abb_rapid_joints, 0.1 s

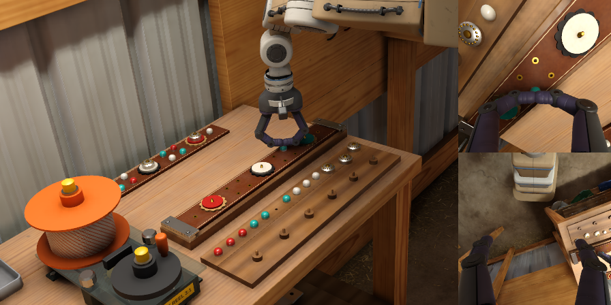R joints 136 -11 -99 91 -69 44 107, 281 14 304, 0 0 -100, 0 100 0, 126, tips 0 -74 146, 0 74 147. L joints 89 30 -119 51 -65 17 5, 482 392 32, 1 0 -100, 34 94 0, 0, tips 0 7 125, 0 -5 126. Torso joints 580. Base. Camera -618 887 717, 83 -28 -49, -38 -92 -11
T_ROB_R: MoveAbsJ [135.7,-11.2,-99.0,90.8,-69.3,43.9,106.7], vmax, fine, tool0;
T_ROB_R: g_MoveTo 126.1;
T_ROB_R: Set_thumb [0.0,-74.4,146.1];
T_ROB_R: Set_index [0.0,73.6,146.7];
T_ROB_L: MoveAbsJ [88.9,29.9,-118.6,50.8,-65.1,16.8,5.4], vmax, fine, tool0;
T_ROB_L: g_MoveTo 0.0;
T_ROB_L: Set_thumb [0.0,7.0,125.0];
T_ROB_L: Set_index [0.0,-4.5,125.7];
Set_torso [580.0];
Set_base [0.0,0.0,0.0];

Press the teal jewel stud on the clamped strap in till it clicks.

T_ROB_R: MoveAbsJ [135.8,-11.4,-99.4,90.1,-69.3,44.3,106.1], vmax, fine, tool0;
T_ROB_L: MoveAbsJ [86.8,28.6,-119.5,48.3,-63.6,17.6,4.8], vmax, fine, tool0;
T_ROB_L: g_MoveTo 0.1;
T_ROB_L: Set_thumb [0.0,-9.1,116.6];
T_ROB_L: Set_index [0.0,21.4,108.3];
Set_torso [579.0];
